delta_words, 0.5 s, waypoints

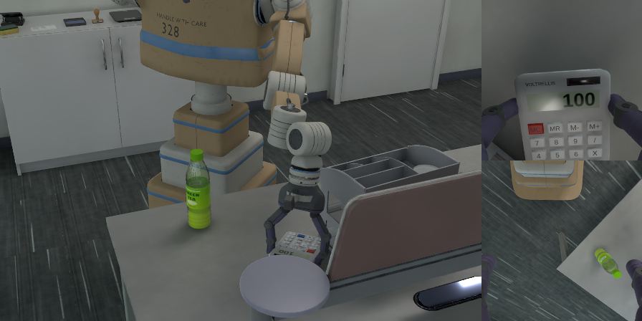R -193 312 1442, 5 100 -3, 86 -6 -51, 126, tips 0 -74 146, 0 74 147. L 108 721 962, -9 96 -27, -92 2 40, 82, tips 0 52 146, 0 -47 146. Camera 785, 0 47 88, 100 0 0

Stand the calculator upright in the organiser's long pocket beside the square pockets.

R right 0 L left 14 up 149 near 14 tipnear 30 ccw 12 tipleft 2 close 15t500469496i500543490
